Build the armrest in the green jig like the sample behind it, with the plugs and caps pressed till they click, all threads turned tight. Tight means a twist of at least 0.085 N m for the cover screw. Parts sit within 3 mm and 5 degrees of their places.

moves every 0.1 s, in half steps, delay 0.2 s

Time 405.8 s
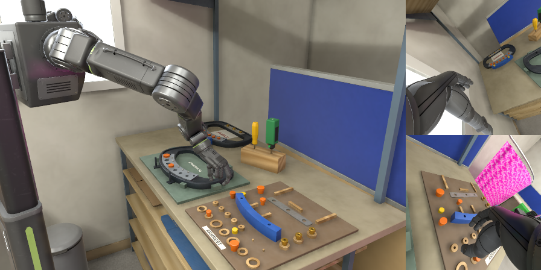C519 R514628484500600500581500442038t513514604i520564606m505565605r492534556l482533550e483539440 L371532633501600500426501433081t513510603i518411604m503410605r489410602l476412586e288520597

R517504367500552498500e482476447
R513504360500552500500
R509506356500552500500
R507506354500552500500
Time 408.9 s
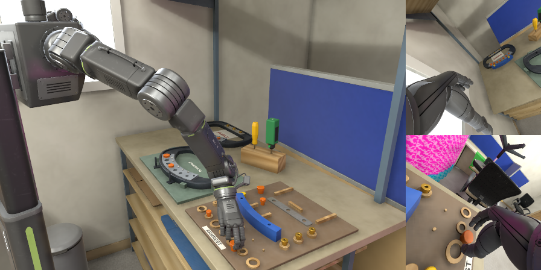C519 R521645433500600500521500402038t513514604i520564606m505565605r492534556l482533550e478541430 L371532633501600500426501433081t513510603i518411604m503410605r489410602l476412586e288520597

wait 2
Rt500503500i500497500m500497500
Rt500505500i500494500m500495500
hold
Rt500504500i500494500m500495500
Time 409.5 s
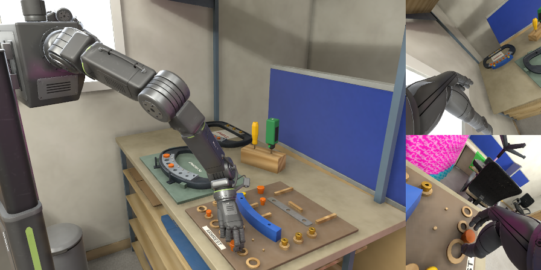C519 R521645433500600500521500402034t513516604i520562606m505563605r492534556l482533550e478541431 L371532633501600500426501433081t513510603i518411604m503410605r489410602l476412586e288520597

Rt500504500i500494500m500495500
Rt500504500i500494500m500495500
Rt499504500i500494500m500495500
Rt499500500i500499500m500495500
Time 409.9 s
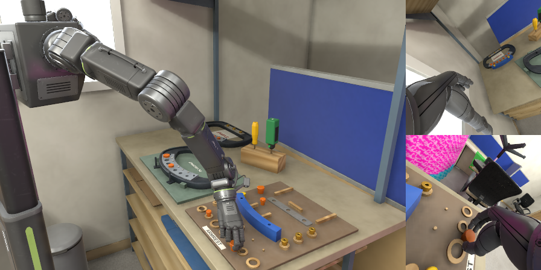C519 R521645433500600500521500402023t513520605i520555606m505556605r492534556l482533550e478541431 L371532633501600500426501433081t513510603i518411604m503410605r489410602l476412586e288520597

Rt500501500i499498500m500499500
Rt501506499i499496499m500498499r500500499l500500499
Rt501511497i499494498m500497498r500500497l500500498
Rt501509498i499495498
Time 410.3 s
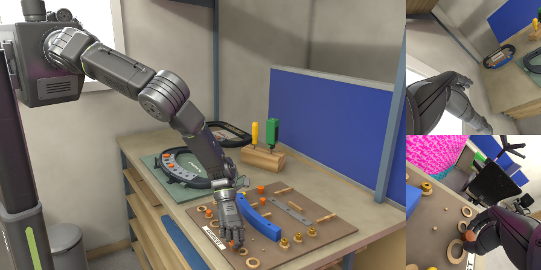C519 R521645433500600500521500402022t513520605i520554606m505555606r492534556l482533550e478541431 L371532633501600500426501433081t513510603i518411604m503410605r489410602l476412586e288520597

Rt501509498i499494498m500496499l501500498
Rr500500498l501500498
Rr500500498
Rt501509498r500500498l500500498
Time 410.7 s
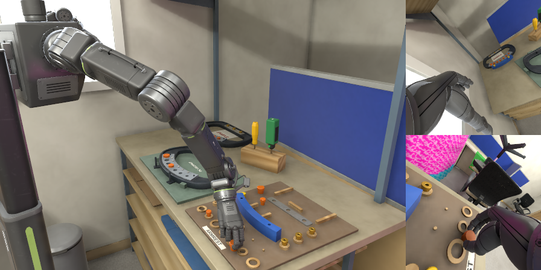C519 R521645433500600500521500402020t513521604i520553606m505555605r492534553l483533548e478541431 L371532633501600500426501433081t513510603i518411604m503410605r489410602l476412586e288520597

Rr500500498l500500498
Rt501510498r500500498
Rm500495498r500500498l500500498
R498496500r500501498l500501498
R498474500i499493499
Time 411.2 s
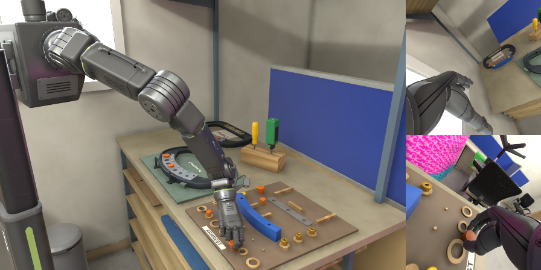C519 R521645433500600500521500402019t513522604i520553606m505554605r492534550l482533545e478541431 L371532633501600500426501433081t513510603i518411604m503410605r489410602l476412586e288520597

R498448502t501511497
R496434510500496500500r499501499l500501499
R489432518500490500500i499494498
R485444529500476500500t501512497i499493497
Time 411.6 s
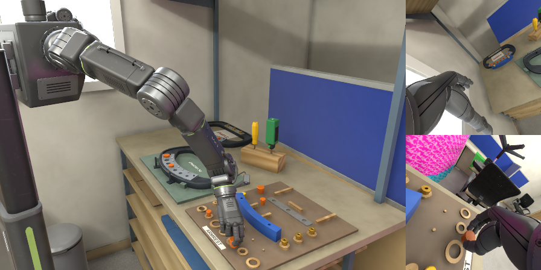C519 R521640433500600500522500402019t513522604i520553606m505554605r492535548l482534543e478537428 L371532633501600500426501433081t513510603i518411604m503410605r489410602l476412586e288520597

R481458537500462500500r500501499
R478470547500452500500e495476484
R474478555500448500500
R472482557500446500500
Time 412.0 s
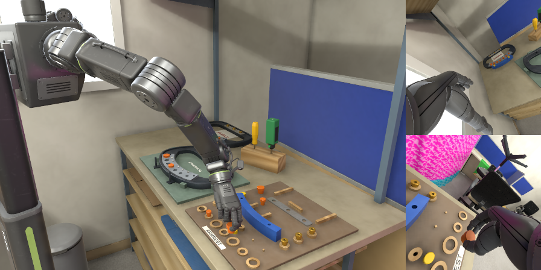C519 R518632439500600500540500409019t513522604i521552605m505554605r491536547l482535543e476532423 L371532633501600500426501433081t513510603i518411604m503410605r489410602l476412586e288520597

R470484561500446500500
R470486561500446500500
R470486561500446500500
R472486559500446500500
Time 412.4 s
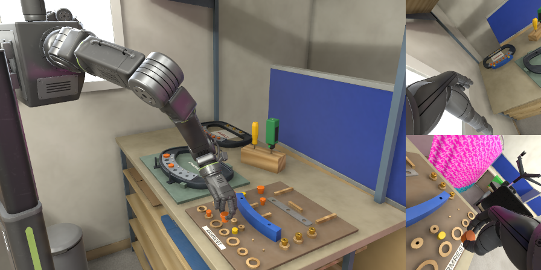C519 R514629449500600499565499424019t513522604i521552605m505554605r491536547l482535543e475530422 L371532633501600500426501433081t513510603i518411604m503410605r489410602l476412586e288519597

R472486559500446500500
R472488559500446500500
R470490561502446500500
R470490561502446500500
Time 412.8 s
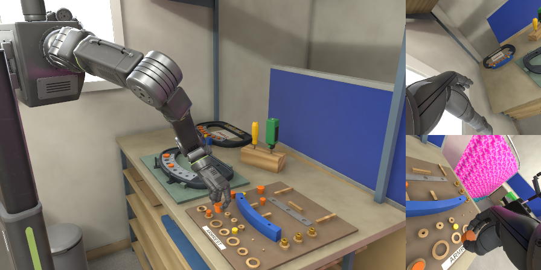C519 R509627458500600499584499446019t513522604i521552605m505554605r491536547l482535543e475530421 L371532633501600500426501433081t513510603i518411604m503410605r489410602l476412586e288519597

R470490559502446500500
R470490559500446500500
R470492559500446500500
R472494559500446500500
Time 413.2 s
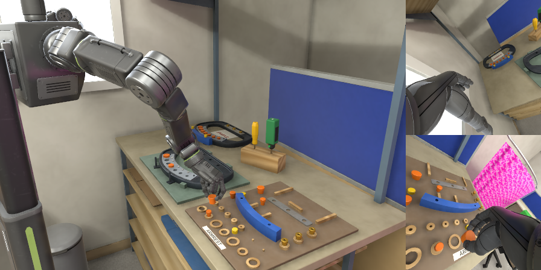C519 R506626466500600500595500468019t513522604i521552605m505554605r491536547l482535543e475530420 L371532633501600500426501433081t513510603i518411604m503410605r489410602l476412586e288519597

R472494559500446500500
R472494559500446500500
R472494559502446500500
R470496559502446500500e508500510
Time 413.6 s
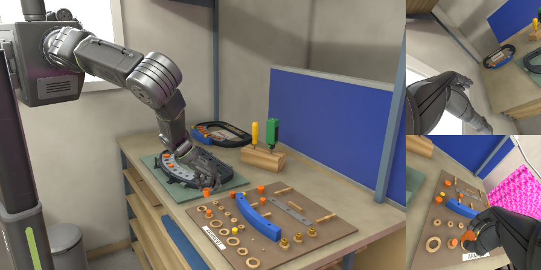C519 R501625476500600499600500497019t513522604i521552605m505554605r491536547l482535543e475530421 L371532633501600500426501433081t513510603i518411604m503410605r489410602l476412586e288519597

R472498559502446502500
R472498561500446502500
R472498561500446500500
R472498561500446500500
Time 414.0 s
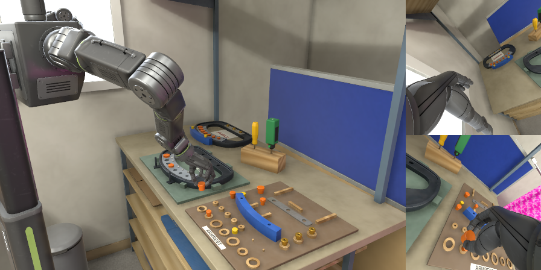C519 R497625485500600499597500525019t513522604i521552605m505554605r491536547l482535543e476531423 L371532633501600500426501433081t513510603i518411604m503410605r489410602l476412586e288519597

R470498559502446500500
R470498557502446500500t502512498i498494499m500494498
R470498559502446500500
R472498559500446500500
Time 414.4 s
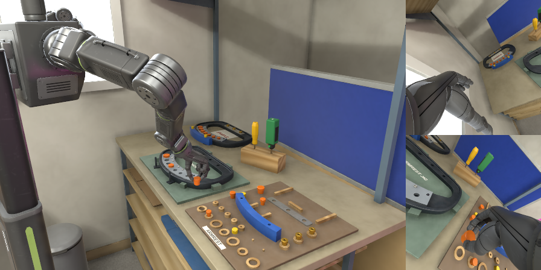C519 R492625496500600499584500555019t513522605i520553606m505554605r491536547l482535543e477532425 L371532633501600500426501433081t513510603i518411604m503410605r489410602l476412586e288519597

R472498559500446500500
R472500559500446500500
R472500559502446500500
R472500559502446500500e522500541
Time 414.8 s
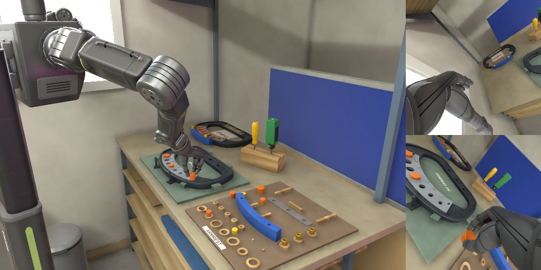C519 R488625504500600499567501574019t514522605i520553606m506554605r491536547l482535543e479533428 L371532633501600500426501433081t513510603i518411604m503410605r489410602l476412586e288519597

R472500559502446502500e524498545
R472500559500446500500
R472500559500446500500
R472500559500446500500
